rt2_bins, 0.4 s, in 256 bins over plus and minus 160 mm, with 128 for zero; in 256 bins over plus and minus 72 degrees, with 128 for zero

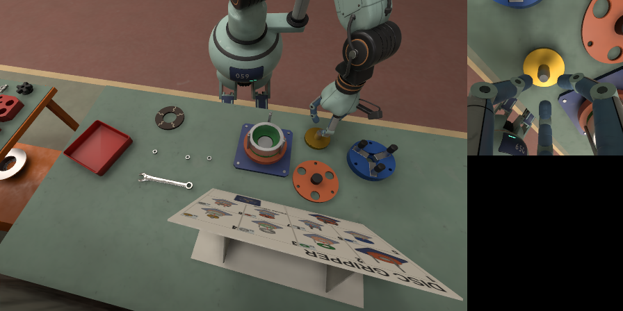R 420 214 87, 0 0 -100, 30 -95 0, 37, tips 0 -27 146, 23 13 147, -23 13 146. Base. Camera 806 -47 614, -48 -2 -88, 1 100 -2

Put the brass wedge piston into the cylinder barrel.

0 127 129 102 128 128 128 188 128 128 128 128 128 128 128 128 128 128 128 128
